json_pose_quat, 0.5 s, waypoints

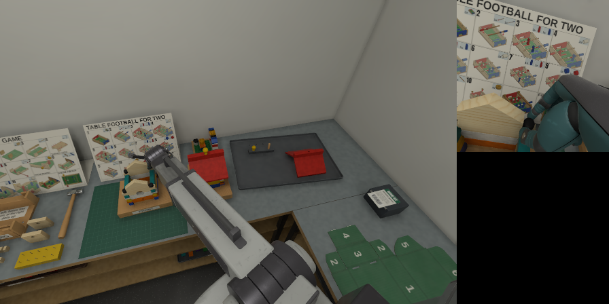R 754 46 155, 23 34 -91, 82 -57 0, 0, tips 16 33 122, 16 62 122, 7 34 77, -8 29 70, -17 31 62. Base. Head -36 46. Camera 19 125 912, 56 -40 -72, -58 -81 0
{"arm": {"position": [0.754, 0.046, 0.155], "rotation": [0.098, -0.866, -0.454, -0.184], "gripper": 0.000, "thumb": [0.016, 0.033, 0.122], "index": [0.016, 0.062, 0.122], "middle": [0.007, 0.034, 0.077], "ring": [-0.008, 0.029, 0.070], "little": [-0.017, 0.031, 0.062]}, "base": [0.000, 0.000, 0.000], "head": [-0.622, 0.808]}

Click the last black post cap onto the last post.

{"arm": {"position": [0.754, 0.046, 0.152], "thumb": [0.016, 0.032, 0.122], "index": [0.016, 0.063, 0.122], "middle": [0.007, 0.034, 0.078], "ring": [-0.008, 0.029, 0.069], "little": [-0.017, 0.031, 0.061]}, "head": [-0.620, 0.809]}
